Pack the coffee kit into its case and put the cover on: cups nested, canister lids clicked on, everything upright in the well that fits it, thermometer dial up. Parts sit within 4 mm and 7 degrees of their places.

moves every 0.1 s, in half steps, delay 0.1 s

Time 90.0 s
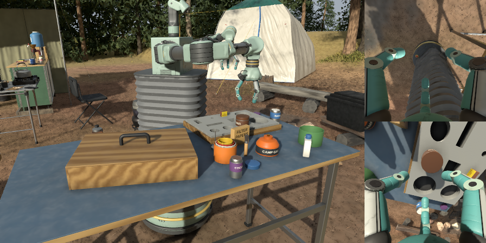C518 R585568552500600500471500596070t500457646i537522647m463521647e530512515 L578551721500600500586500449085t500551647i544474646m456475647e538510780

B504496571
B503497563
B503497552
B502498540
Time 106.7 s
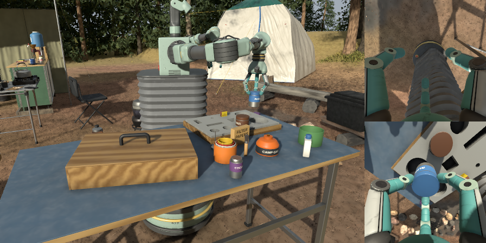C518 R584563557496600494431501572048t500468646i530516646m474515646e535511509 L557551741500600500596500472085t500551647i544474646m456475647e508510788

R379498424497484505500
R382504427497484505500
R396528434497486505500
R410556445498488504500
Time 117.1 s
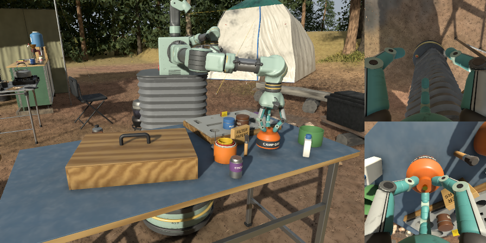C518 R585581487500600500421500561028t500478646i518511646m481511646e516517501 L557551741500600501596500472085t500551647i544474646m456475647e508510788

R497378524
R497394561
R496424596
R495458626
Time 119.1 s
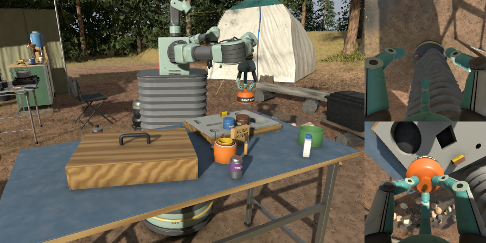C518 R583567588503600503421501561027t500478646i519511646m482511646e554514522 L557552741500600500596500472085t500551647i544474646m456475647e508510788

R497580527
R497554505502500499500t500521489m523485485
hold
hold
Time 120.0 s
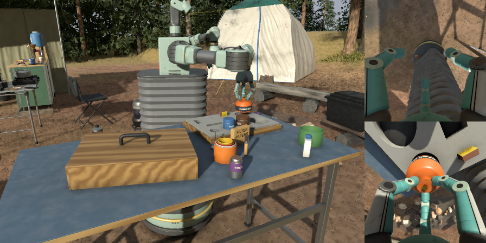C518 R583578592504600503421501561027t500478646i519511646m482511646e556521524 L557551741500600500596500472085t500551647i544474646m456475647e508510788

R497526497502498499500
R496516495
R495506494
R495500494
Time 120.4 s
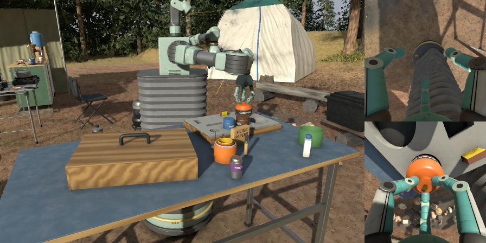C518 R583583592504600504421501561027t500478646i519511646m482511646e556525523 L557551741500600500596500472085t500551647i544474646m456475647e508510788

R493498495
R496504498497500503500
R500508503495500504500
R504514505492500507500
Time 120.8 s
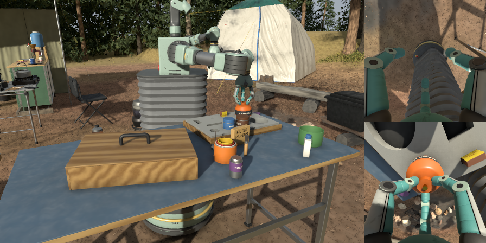C518 R582584591504600504421501561027t500478646i519511646m482511646e555525523 L557551741500600500596500472085t500551647i544474646m456475647e508510788

R505518506491502505500
R505520506491502505500
R502520506
R501520502497500503500
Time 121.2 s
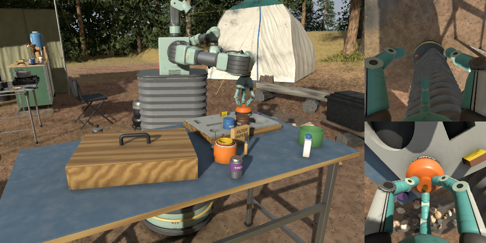C518 R583588592500600499421501561027t500478646i519511646m482511646e559526527 L557551741500600500596500472085t500551647i544474646m456475647e508510788

R497516500
R499510498
hold
hold
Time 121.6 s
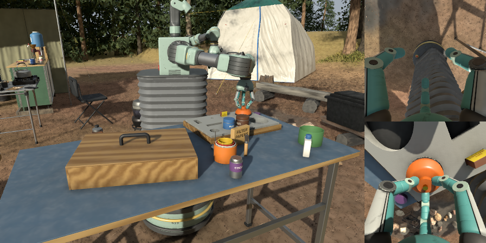C518 R583590592499600498421501561027t500478646i519511646m482511645e559527528 L557551741500600500596500472085t500551647i544474646m456475647e508510788

hold
Rt500511496i487491494m512491494
R497498500t500501500i499500500m501500500
R497496500t500499500i501501500m499501500
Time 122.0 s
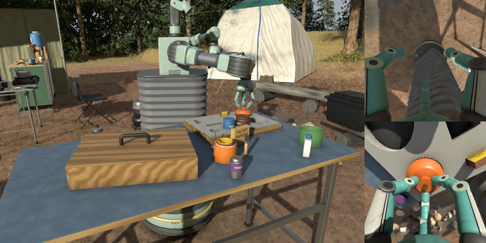C518 R583590592499600498421500561029t500477646i520511647m481511646e559527528 L557551741500600500596500472085t500551647i544474646m456475647e508510788

R497492500t500498499i502502500m498502500
R497480500t500497499i503502499m497502499
R497468500t500495500i505503500m495503500
R499462498t500495501
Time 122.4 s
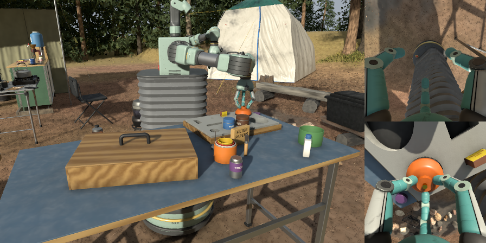C518 R583588593499600498421501561037t500473646i523513646m478513645e560526528 L557551741500600500596500472085t500551647i544474646m456475647e508510788

R499464498
R497474497t500499500m498501501
hold
hold
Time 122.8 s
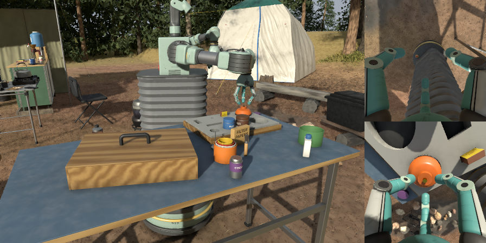C518 R583583592499600498421501561043t500470646i526515647m475515646e560523527 L557551741500600500596500472085t500551647i544474646m456475647e508510788

hold
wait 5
R499490498500490500500t500492500i507504500m493504500
R501480502500478500500
R509472508500464500500
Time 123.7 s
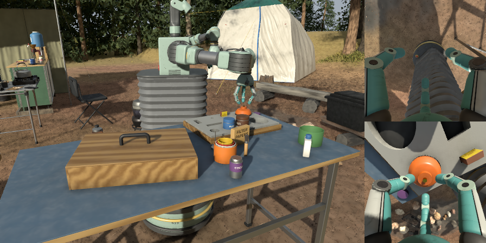C518 R583582592499600498418501557054t500465646i530517647m470518647e560522527 L557551741500600500596500472085t500551647i544474646m456475647e508510788

R516470515502458499500
R527474525503454500500
R535480531503452500500
R541486538501452502500
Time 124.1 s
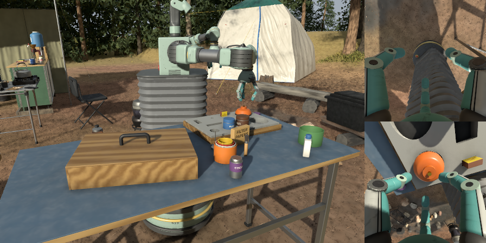C518 R587578596500600499406500534059t500463646i533519647m468519647e563518531 L557551741500600500596500472085t500551647i544474646m456475647e508510788

R547492542500452500500
R548494543500452500500
R548496543502452499500
R547498542502452499500
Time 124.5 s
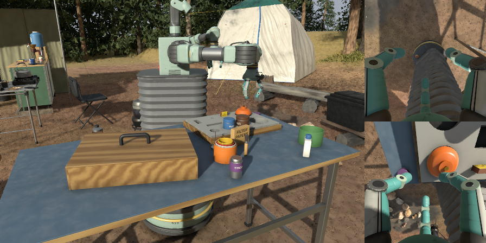C518 R596577604499600499400500506059t500463646i533519647m468519647e569516539 L557551741500600500596500472085t500551647i544474646m456475647e508510788

R544500542502452499500
R541502538502452499500
R539508535502454499500
R536522532503458500500
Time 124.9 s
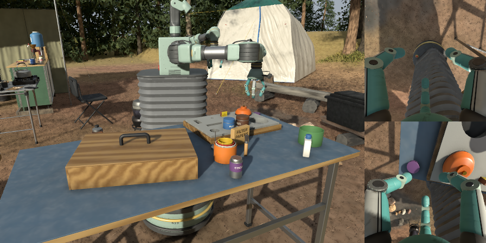C518 R603578611500600499402500478059t500463646i533519647m468519647e574514547 L557551741500600500596500472085t500551647i544474646m456475647e508510788

R535540531502464499500
R525572523502476499500
R515600514
R507606505
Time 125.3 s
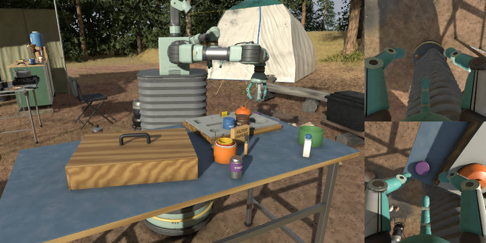C518 R608589615500600500407500462059t500462646i533519647m468519647e577520553 L557551741500600500596500472085t500551647i544474646m456475647e508510788

R501590502
R499556498
hold
hold
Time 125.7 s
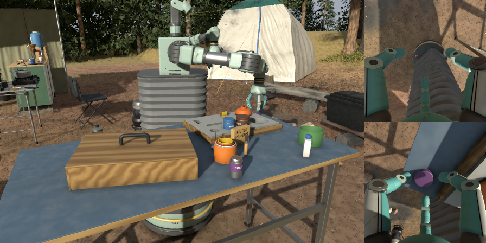C518 R609601616500600500407500462059t500463646i533519647m468519647e577527554 L557551741500600500596500472085t500551647i544474646m456475647e508510788

R499498498500500500500
hold
hold
R498510501
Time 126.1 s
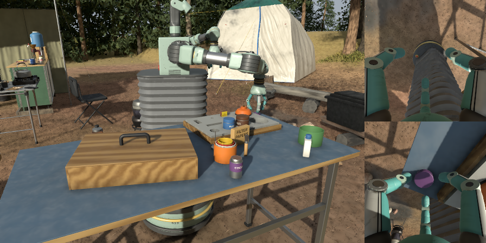C518 R609601616500600500407500462059t500462646i533519647m468519647e577528554 L557551741500600500596500472085t500551647i544474646m456475647e508510788

R500522503
R500534503
R498534501
R497522500
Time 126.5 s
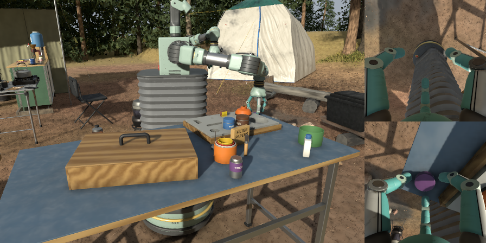C518 R609606616500600500407500462059t500462646i533519647m468519647e577531556 L557551741500600500596500472085t500551647i544474646m456475647e508510788

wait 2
R499498498
hold
Rt500504500i496498500m504497500
Ri496497500
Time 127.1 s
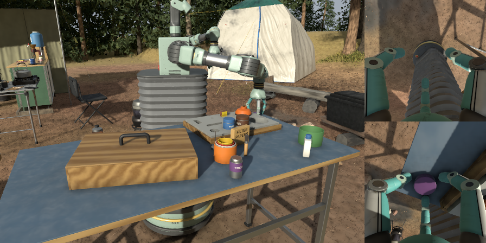C518 R609608616500600500407500462058t500463646i532519647m468519647e577532556 L557551741500600500596500472085t500551647i544474646m456475647e508510788

Rt500504500i496497500m504497500
Rt500504500i496497500m504497500
Rt500504500i495498500m504497500
Rt500504500i495498500m504498500
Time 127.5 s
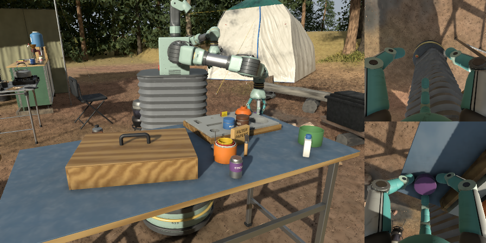C518 R609608616500600500407500462046t500469646i527515647m473515647e577532556 L557551741500600500596500472085t500551647i544474646m456475647e508510788

Rt500504500i495498500m505498500
Rt500504500i495497500m505498500
Rt500503499i495497498m505497498
Rt500510496i485491493m514492493
Rt500517493i477487488m523487488
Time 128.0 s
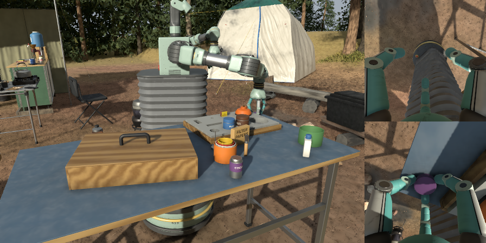C518 R609607616500600500407500462041t500471647i524514647m475514647e577532556 L557551741500600500596500472085t500551647i544474646m456475647e508510788

Rt500519492i476486487m524486487
Rm523487488
hold
hold
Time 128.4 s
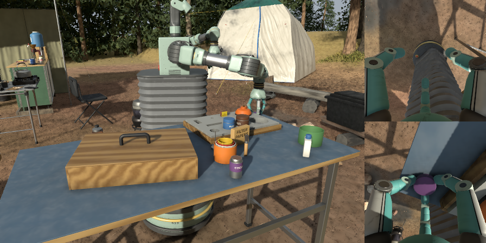C518 R609608616500600500407500462038t500472646i523513646m477513646e577532556 L557551741500600500596500472085t500551647i544474646m456475647e508510788

Ri477487488
R499492498
R499480498
R499466498
R496458498
R496458498
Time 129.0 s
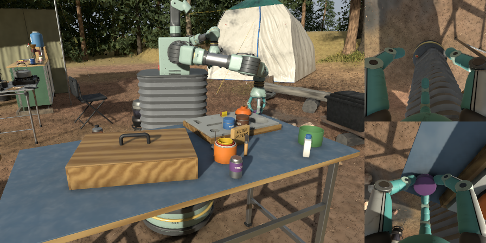C518 R609604616500600500407500462038t500472646i523513646m477513646e577529555 L557551741500600500596500472085t500551647i544474646m456475647e508510788

R499470498
R499484498
hold
hold
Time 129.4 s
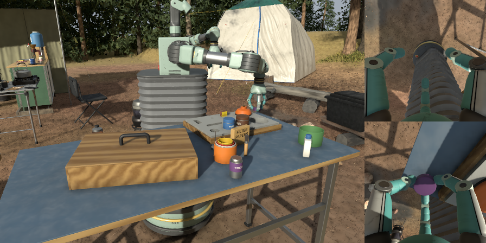C518 R609600616500600500407500462038t500472646i523513646m477513646e577527555 L557551741500600500596500472085t500551647i544474646m456475647e508510788

R499466498
R497432497
R495394491
R487382479
R473396447
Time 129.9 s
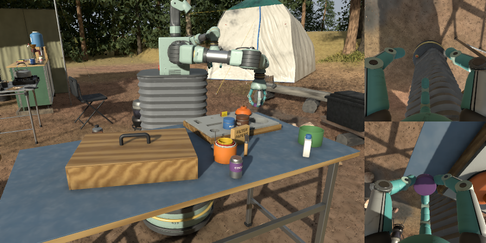C518 R609591616500600500407500462038t500472646i523513646m477513646e577521554 L557551741500600500596500472085t500551647i544474646m456475647e508510788

R458426415m522486489
R445460387
R440484375
R436496370
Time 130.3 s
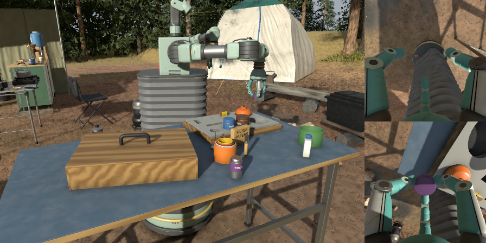C518 R602577602500600500407500462038t500472646i523513646m476513646e568512537 L557551741500600500596500472085t500551647i544474646m456475647e508510788

R437500372
R437500372
R437500372498502501500
R437500372
